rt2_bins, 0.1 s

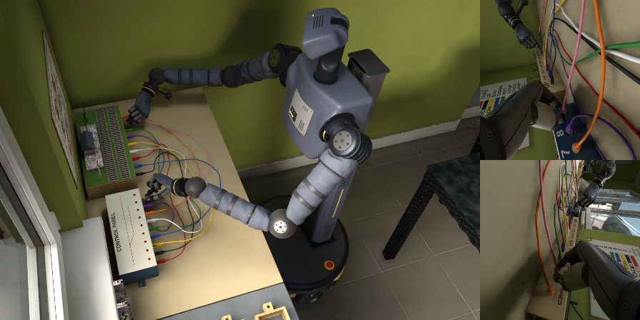R 632 -450 47, 82 -2 -57, 7 100 6, 0, tips 13 37 124, 17 57 126, 7 45 63, -10 43 56, -22 41 51. L 659 -52 48, 81 -5 -58, 7 100 2, 0, tips 14 -36 125, 16 -57 127, 7 -45 63, -10 -43 56, -22 -42 51. Base. Camera 798 962 1413, -29 -59 -76, -92 38 5

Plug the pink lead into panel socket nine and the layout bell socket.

0 129 128 128 128 128 128 254 128 128 128 128 128 128 128 128 128 128 128 128 128 128 128 129 128 128 128 128 128 255 128 126 127 129 130 126 128 128 128 128 128 128 128 128 128 128 128 128
